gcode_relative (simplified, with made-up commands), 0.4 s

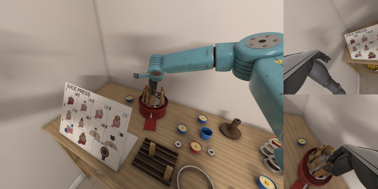R 604 -269 1054, -1 0 -100, 86 -51 -1, 4, tips 15 38 124, 21 57 125, 4 57 125. L 430 387 1268, 0 0 -100, -100 0 0, 96, tips 15 12 123, 21 -106 124, 4 -106 125. Base. Head -20 37. Camera 133 -30 1428, 75 -27 -60, -34 -94 0

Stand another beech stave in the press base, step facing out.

T1 G91 G1 X0.6 Y-0.8 Z-3.0 A-0.1 B-0.1 C0.1 S0.0
